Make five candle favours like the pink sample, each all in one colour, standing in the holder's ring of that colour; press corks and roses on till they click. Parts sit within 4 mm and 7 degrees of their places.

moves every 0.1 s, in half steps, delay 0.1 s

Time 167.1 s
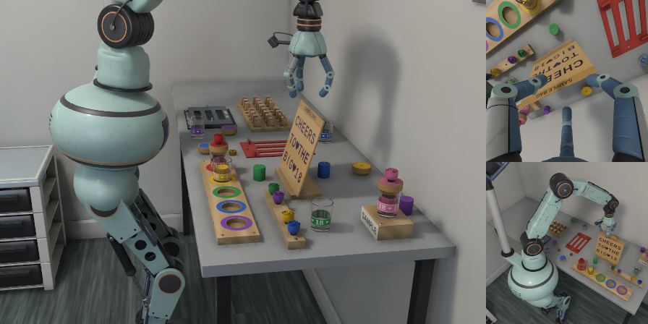C522 R547590596499600500580501560070t500457647i537521647m462522647e479485625

R597532521500528497500
R593548520501526498500
R583564520501520498500
R572576517500516497500
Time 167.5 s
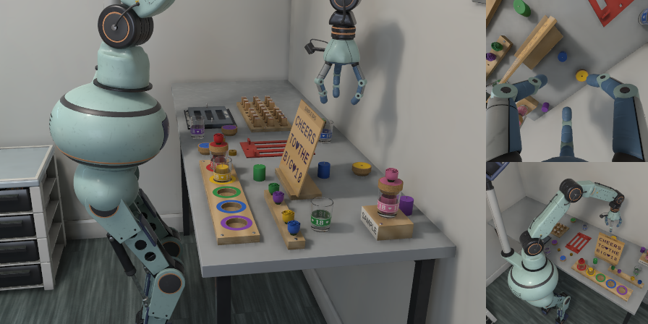C522 R567598601499600500591501542070t500457647i537521647m462522647e494501624

R560588513500512497500
R550594510500510497500
R540600507
R528600503501504498500
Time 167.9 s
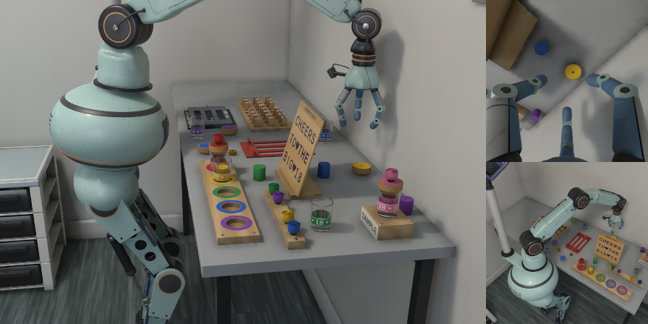C522 R580617604499600500594501534070t500457647i537521647m462522647e505520624

R514590501
R506570499
R502544501
R500524500498500499500
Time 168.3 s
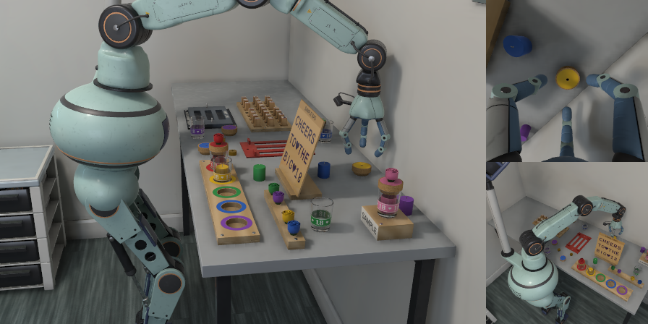C522 R583635605499600501595501533070t500457647i537521647m462522647e509531623

R500510500
hold
hold
hold
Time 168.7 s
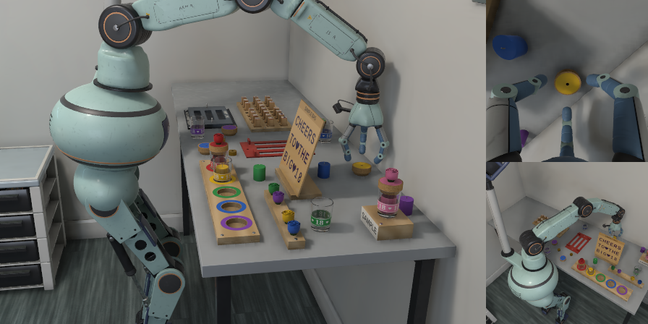C522 R583637605500600500595500532070t500457647i537521647m462522647e509532623

hold
R500512500
R499524502
R499534502
R500538500t500505500i495498500m505497500
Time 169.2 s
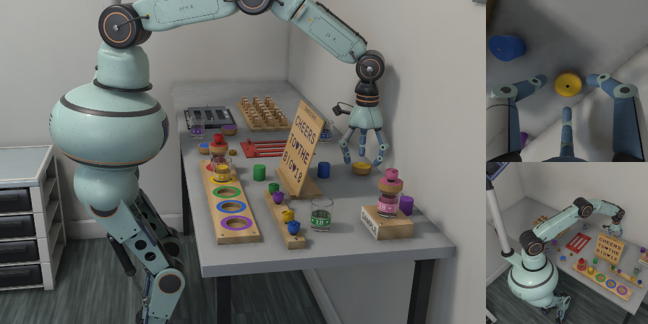C522 R583640605500600500595500533070t500457647i537521647m462522647e510534623

R500532500
R500518500t500505500i495497500
Rt500505500i495497500m505497500
Rt500505500i495497500m505497500
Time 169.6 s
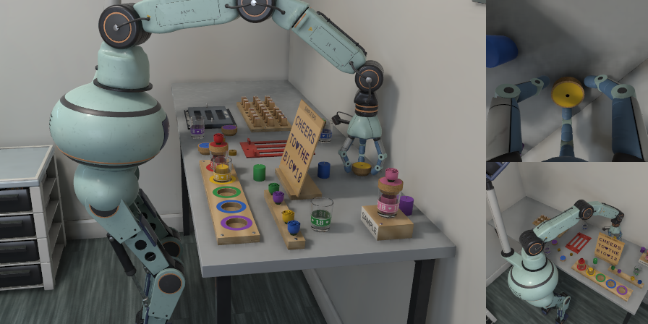C522 R583646605500600500595501533061t500462647i533519647m466519647e511538623

Rt500505500i495497500m505497500
Rt500505500i495497500m505497500
Rt500505500i495497500m505497500
Rt500505500i495497500m505497500
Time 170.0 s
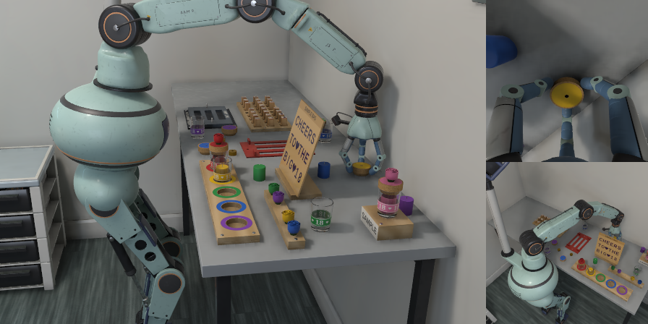C522 R583646605500600500595500533049t500468647i528516647m472516647e511538623

Rt500505498i493496497m508495497
Rt500516494i479488490m521488490
R500498500t500525488i468482480m532481480
R500486500t500528487i466481479m535481478
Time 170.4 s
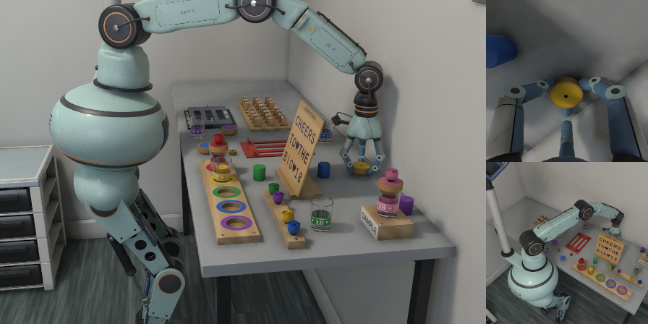C522 R583646605500600500595500533044t500470646i525514646m474515647e511538623

R498470503t500527487i467482480
R485448514500498500500
R468434529500496500500t500526488m534480479
R448434546500492500500
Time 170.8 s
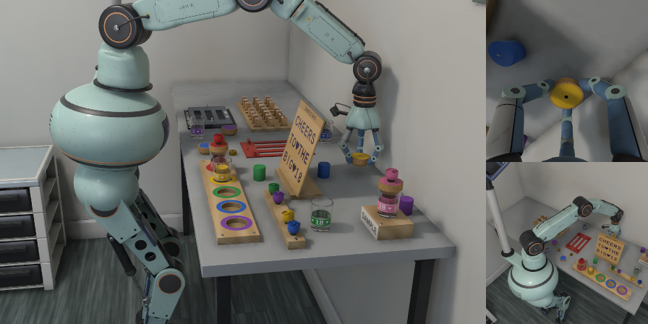C522 R581638607500600500594500533042t500471646i525514646m474515646e509531624

R431448558502490501500
R419464564502486501500
R412478564499482502500
R405482559499480502500
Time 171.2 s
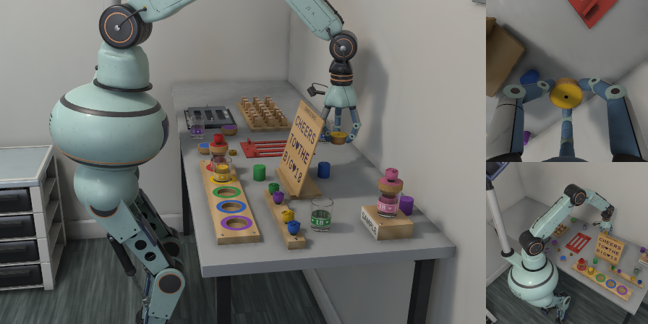C522 R565628619501600500591499542042t500471646i525514646m474515647e501510630

R403482552500476503500
R400482540502472501500
R394480530502468501500
R392480514500466503500
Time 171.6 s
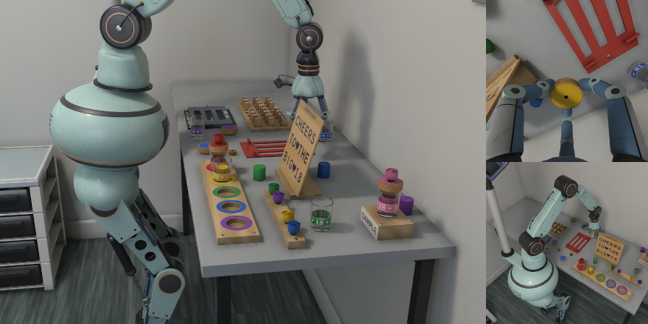C522 R541623630501600500579499561042t500471646i525514646m474515647e488491637

R393478499500464503500
R397478480500464503500
R401480462500464503500i467483480m534479478
R408480446499466502500
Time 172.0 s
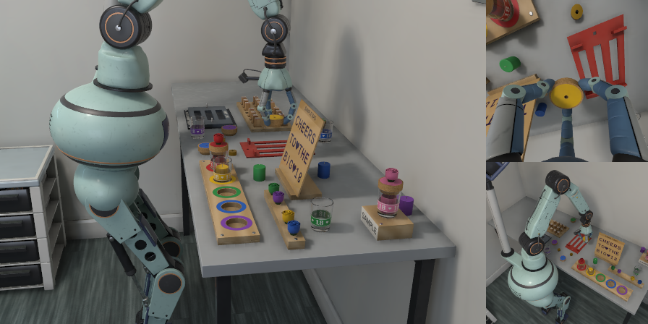C522 R520619628500600500562500578042t500471646i525514646m474515647e478482637

R416480432500468500500
R425482421499472502500
R432484414499474502500
R440484407499478502500
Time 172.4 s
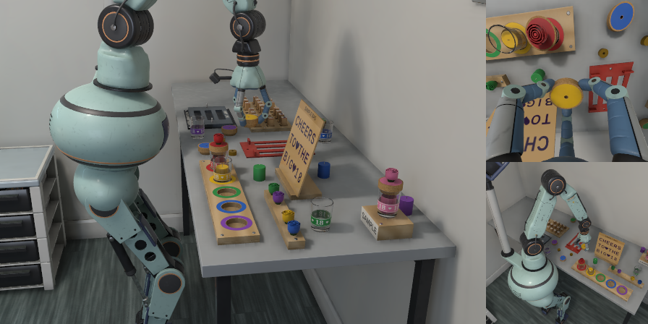C522 R503614612501600500543499590042t500471646i525514646m474515647e467475631

R445488403499482502500i467485481m534480478
R451504403499484502500t500524489i468491483
R458522403499486502500t500523489i468495484m536477477
R471540423499492502500
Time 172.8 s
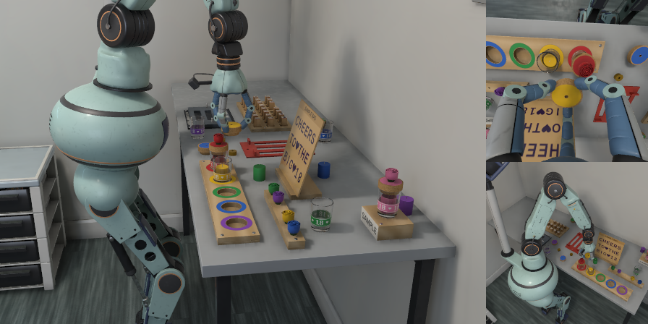C522 R490615590501600501529499596041t500473645i523508644m472518647e462475619

R483548450499496502500
R492540474t500522490i468495485m536475478
R496526489
R500512497
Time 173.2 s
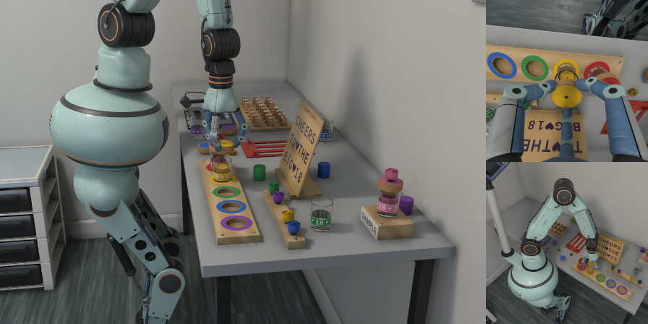C522 R487622583500600501527499596040t500474645i522510644m470517647e466480611

Ri470495485m539477476
hold
R500500500
Rt499520491i472493486m541479476
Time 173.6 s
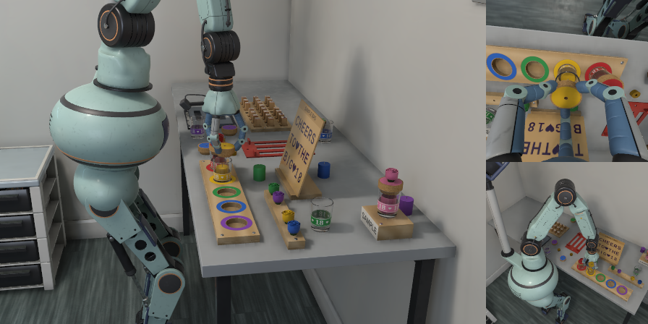C522 R487623583500600500527500596041t500475644i519513644m467515648e467481610

hold
hold
R494506501
R489514502t499518491i473493486m542479475
